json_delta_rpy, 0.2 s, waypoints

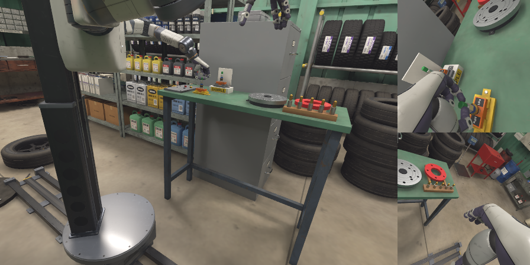R 556 -285 1214, 0 0 -100, 100 0 0, 96, tips 15 -12 123, 21 106 124, 4 106 125, -13 107 122, -28 104 102. L 539 326 962, 0 1 -100, -100 4 0, 3, tips 17 -33 107, 18 -57 108, 6 -45 63, -10 -43 56, -22 -42 51. Base. Camera 230 -903 1129, 22 90 -38, 97 -22 5

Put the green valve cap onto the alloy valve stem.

{"right": {"position": {"x": 0.2, "y": -0.7, "z": -0.2}}, "left": {"position": {"x": 1.2, "y": 0.3, "z": 0.1}, "rotation": {"roll": -0.5, "pitch": 0.1, "yaw": -20.1}, "grip": 0.00, "thumb": {"thumb_x": -0.3, "thumb_y": -4.5, "thumb_z": -2.2}, "index": {"index_x": 1.0, "index_y": 6.9, "index_z": -4.0}, "middle": {"middle_x": 0.0, "middle_y": -0.2, "middle_z": 0.1}, "ring": {"ring_x": 0.0, "ring_y": 0.0, "ring_z": -0.5}, "little": {"little_x": 0.5, "little_y": 0.3, "little_z": 0.5}}}
